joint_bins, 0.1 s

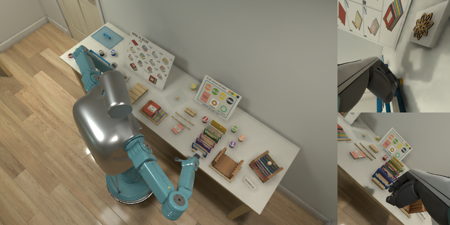R joints 35 102 -65 135 42 -28 47, 328 -362 972, 0 0 -100, 95 30 0, 11, tips 15 33 125, 22 60 126, 4 60 125. L joints 53 82 -110 92 3 -56 95, 271 663 822, -26 54 -80, -87 -49 -5, 0, tips 21 -44 81, 17 -47 124, 6 -43 74. Torso joints 380. Base. Camera -90 -664 2438, 28 40 -87, 82 -57 1

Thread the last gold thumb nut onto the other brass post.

128 128 128 128 128 128 128 31 128 128 128 128 128 128 128 128 128 129 126 129 129 130 125 126 0 128 128 128 128 128 128 128 128 128 128 128 128 128
